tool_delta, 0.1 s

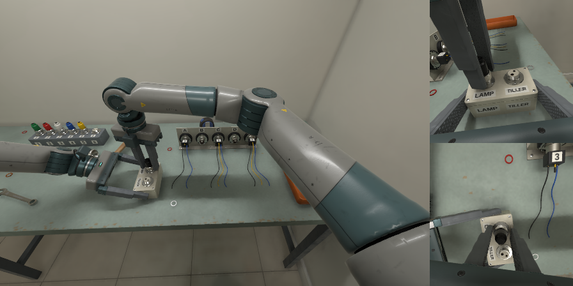R -226 446 387, 0 100 0, 98 0 -20, 37. L -235 491 360, 88 47 8, 9 0 -100, 120. Base. Head -5 41. Camera 1319, 0 66 75, 100 0 0

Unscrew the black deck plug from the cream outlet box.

R500500501500500500463 L497500501500500500490 B500500500
